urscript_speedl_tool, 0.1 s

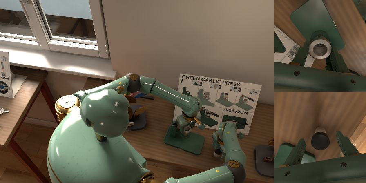R 378 1295 613, 1 100 0, 37 0 -93, 70. L 215 1217 703, 1 100 -1, -93 0 -38, 46. Base. Camera 1350, -3 79 62, 100 3 0

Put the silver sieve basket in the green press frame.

speedl(in_tool([0.000, 0.000, 0.000, 0.00, 0.00, 0.00]), a=5) # right
rq_move(93) # right
speedl(in_tool([-0.002, 0.000, 0.020, 0.00, 0.00, 0.00]), a=5) # left
rq_move(170) # left
set_base([0.000, 0.000, 0.00])
